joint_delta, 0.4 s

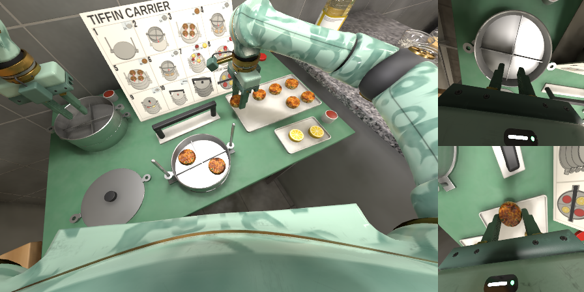R joints 90 26 -79 94 122 -120 1, 516 -100 73, 0 0 -100, 96 29 0, 45. L joints 119 70 -109 107 129 -106 91, 464 378 115, 0 0 -100, 37 -93 0, 29. Torso joints 270. Base. Camera 158 -5 435, 46 -4 -89, -8 -100 0

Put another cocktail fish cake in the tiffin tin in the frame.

R529469491583554475470499 L500500500501500500500500
